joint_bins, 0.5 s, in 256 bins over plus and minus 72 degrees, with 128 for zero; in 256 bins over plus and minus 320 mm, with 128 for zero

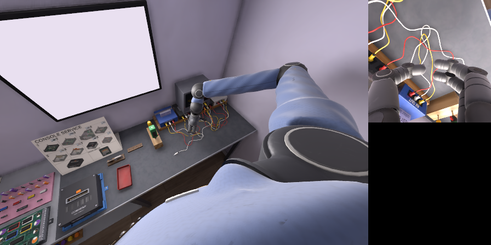R joints 68 63 -94 119 -71 -25 4, 587 -373 135, 10 -1 -99, -75 66 -8, 16, tips 0 -20 159, 15 19 160, -15 19 160. Torso joints 938. Base. Head -29 52. Camera 122 -45 927, 54 -29 -79, -48 -88 0

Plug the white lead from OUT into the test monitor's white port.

123 111 122 134 131 123 102 27 128 128 128 128 128 128 128 128 128 128 128 128 128 128 128
